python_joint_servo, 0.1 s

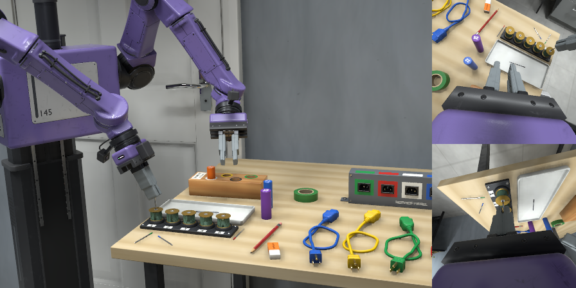R joints 128 4 44 104 86 34 -127, 507 39 859, 38 25 -89, -55 83 0, 3. L joints 146 -7 -21 123 117 -58 59, 521 252 903, 55 -44 -71, -62 -78 0, 20. Torso joints 680. Camera 1689 -613 1298, -79 56 -24, 59 81 -4
right.servo_j([2.226, 0.074, 0.769, 1.823, 1.503, 0.589, -2.208])
right.gripper.move(0.003)
left.servo_j([2.556, -0.131, -0.364, 2.141, 2.043, -1.012, 1.027])
left.gripper.move(0.020)
torso.move(0.680)

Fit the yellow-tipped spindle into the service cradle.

right.servo_j([2.206, 0.058, 0.752, 1.820, 1.466, 0.567, -2.160])
right.gripper.move(0.006)
left.servo_j([2.558, -0.131, -0.364, 2.143, 2.043, -1.012, 1.027])
